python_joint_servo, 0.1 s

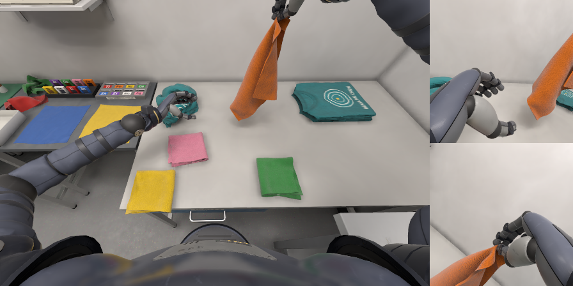R joints 95 50 -67 107 56 -65 45, 627 -169 1272, 48 13 -87, 84 23 50, 0, tips 12 48 120, 23 54 125, 3 58 127, -12 49 122, -28 51 109. L joints 41 51 -59 105 46 -7 69, 576 83 1001, 17 -87 -47, -94 0 -35, 62, tips 15 -8 124, 21 -85 125, 4 -86 125, -13 -86 121, -28 -88 109. Torso joints 729. Base. Head 0 56. Camera 121 0 1428, 56 0 -83, 0 -100 0
right.servo_j([1.654, 0.877, -1.163, 1.874, 0.973, -1.129, 0.790])
right.gripper.move(0.000)
right.move_thumb(0.012, 0.048, 0.120)
right.move_index(0.023, 0.054, 0.125)
right.move_middle(0.003, 0.058, 0.127)
right.move_ring(-0.012, 0.049, 0.122)
right.move_little(-0.028, 0.051, 0.109)
left.servo_j([0.713, 0.889, -1.035, 1.828, 0.801, -0.128, 1.212])
left.gripper.move(0.062)
left.move_thumb(0.015, -0.008, 0.124)
left.move_index(0.021, -0.085, 0.125)
left.move_middle(0.004, -0.086, 0.125)
left.move_ring(-0.013, -0.086, 0.121)
left.move_little(-0.028, -0.088, 0.109)
torso.move(0.729)
base.move(0.000, 0.000, 0.000)
head.move(-0.001, 0.976)

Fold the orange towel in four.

right.move_thumb(0.021, 0.078, 0.101)
right.move_index(0.019, 0.032, 0.114)
right.move_middle(0.005, 0.042, 0.119)
